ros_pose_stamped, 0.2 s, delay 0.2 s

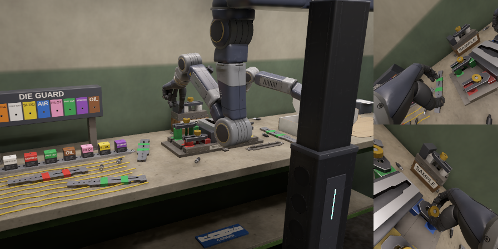R 559 -119 111, -1 0 -100, 98 21 0, 23, tips 15 28 124, 24 66 125, 5 66 125, -10 41 57, -22 41 52. L 430 222 215, 15 0 -99, -99 0 -15, 50, tips 15 -14 124, 23 -79 125, 7 -80 125, -10 -40 66, -21 -39 60. Base. Camera -778 804 518, 85 -45 -27, -46 -89 1
right_pose: {position: {x: 0.5586, y: -0.1189, z: 0.1110}, orientation: {x: -0.628, y: -0.778, z: 0.001, w: 0.003}}
right_gripper: {position: 0.0226}
right_thumb: {thumb_x: 0.0149, thumb_y: 0.0280, thumb_z: 0.1239}
right_index: {index_x: 0.0240, index_y: 0.0655, index_z: 0.1254}
right_middle: {middle_x: 0.0055, middle_y: 0.0657, middle_z: 0.1251}
right_ring: {ring_x: -0.0097, ring_y: 0.0407, ring_z: 0.0575}
right_little: {little_x: -0.0216, little_y: 0.0409, little_z: 0.0520}
left_pose: {position: {x: 0.4303, y: 0.2219, z: 0.2152}, orientation: {x: -0.705, y: 0.705, z: -0.053, w: 0.052}}
left_gripper: {position: 0.0504}
left_thumb: {thumb_x: 0.0154, thumb_y: -0.0140, thumb_z: 0.1240}
left_index: {index_x: 0.0235, index_y: -0.0792, index_z: 0.1251}
left_middle: {middle_x: 0.0069, middle_y: -0.0798, middle_z: 0.1252}
left_ring: {ring_x: -0.0098, ring_y: -0.0402, ring_z: 0.0659}
left_little: {little_x: -0.0215, little_y: -0.0388, little_z: 0.0596}
base: {forward: 0.0000, left: 0.0000, turn_left: 0.000}

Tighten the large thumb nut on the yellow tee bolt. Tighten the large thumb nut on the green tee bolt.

right_pose: {position: {x: 0.5580, y: -0.1185, z: 0.1112}, orientation: {x: -0.823, y: -0.569, z: 0.003, w: 0.001}}
right_gripper: {position: 0.0062}
right_thumb: {thumb_x: 0.0193, thumb_y: 0.0622, thumb_z: 0.1098}
right_index: {index_x: 0.0210, index_y: 0.0475, index_z: 0.1194}
right_middle: {middle_x: 0.0050, middle_y: 0.0470, middle_z: 0.1164}
right_ring: {ring_x: -0.0107, ring_y: 0.0419, ring_z: 0.0562}
right_little: {little_x: -0.0214, little_y: 0.0411, little_z: 0.0513}
left_pose: {position: {x: 0.4306, y: 0.2227, z: 0.2149}, orientation: {x: -0.705, y: 0.705, z: -0.053, w: 0.051}}
left_gripper: {position: 0.0506}
left_thumb: {thumb_x: 0.0154, thumb_y: -0.0137, thumb_z: 0.1241}
left_index: {index_x: 0.0235, index_y: -0.0790, index_z: 0.1251}
left_middle: {middle_x: 0.0068, middle_y: -0.0802, middle_z: 0.1253}
left_ring: {ring_x: -0.0098, ring_y: -0.0403, ring_z: 0.0650}
left_little: {little_x: -0.0211, little_y: -0.0393, little_z: 0.0593}
base: {forward: 0.0000, left: 0.0000, turn_left: 0.001}
